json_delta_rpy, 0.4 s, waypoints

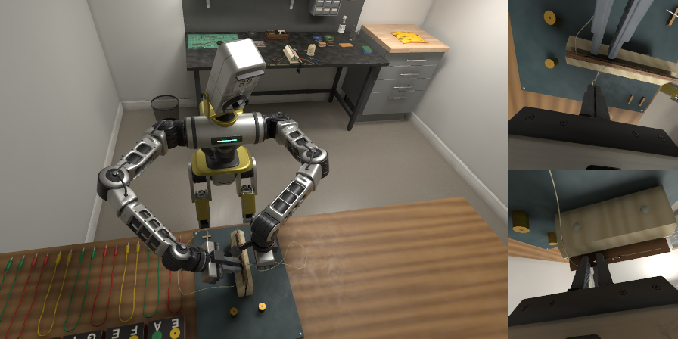R 534 -28 956, 1 82 -58, -100 2 0, 14. L 535 47 961, 0 1 -100, -100 2 0, 1. Base. Camera 915 -106 1808, -67 19 -72, 20 98 7

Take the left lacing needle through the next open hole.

{"right": {"position": {"x": 0.0, "y": 0.2, "z": 0.0}}, "left": {"position": {"x": 0.2, "y": -2.9, "z": -0.2}, "rotation": {"roll": -0.1, "pitch": -0.1, "yaw": 0.1}, "grip": 0.00}, "base": {"forward": -0.1, "left": 0.0, "turn_left": 0.0}}
